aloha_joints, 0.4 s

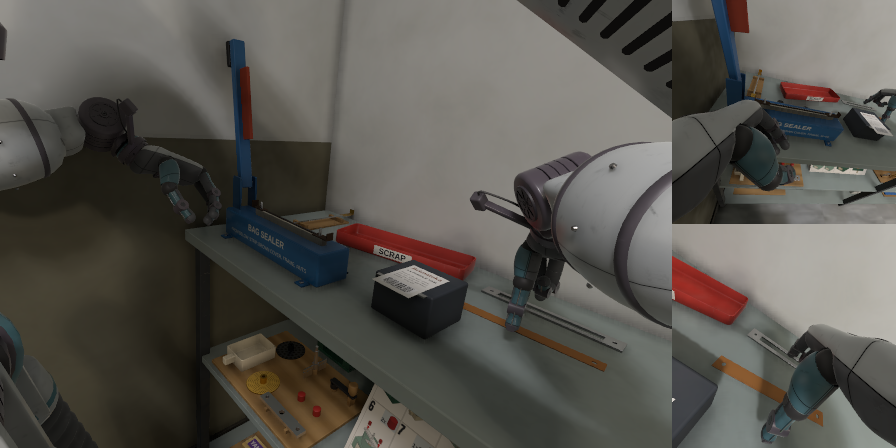R joints 37 55 -47 112 27 -60 50, 631 -268 49, 4 2 -100, 100 5 4, 85, tips 21 -14 152, 22 130 153, 9 55 93. L joints -32 15 30 140 66 -66 18, 293 273 107, 6 -71 -70, -98 -19 11, 30, tips 21 -33 153, 30 -83 155, 6 -83 155. Torso joints 554. Base. Camera -27 -439 334, 68 68 -29, 72 -68 10
[-0.560, 0.254, 0.526, 2.442, 1.154, -1.145, 0.318, 0.25, 0.021, -0.033, 0.153, 0.030, -0.083, 0.155, 0.006, -0.083, 0.155, 0.643, 0.955, -0.822, 1.962, 0.471, -1.056, 0.873, 0.72, 0.021, -0.014, 0.152, 0.022, 0.130, 0.153, 0.009, 0.055, 0.093, 0.554, 0.000, 0.000, 0.000]

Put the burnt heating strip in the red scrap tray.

[-0.560, 0.254, 0.526, 2.443, 1.154, -1.145, 0.317, 0.26, 0.022, -0.033, 0.153, 0.030, -0.083, 0.155, 0.006, -0.083, 0.155, 0.679, 0.994, -0.808, 2.008, 0.570, -1.053, 0.803, 0.55, 0.021, 0.001, 0.153, 0.021, 0.120, 0.155, 0.009, 0.055, 0.093, 0.554, 0.000, 0.000, 0.000]
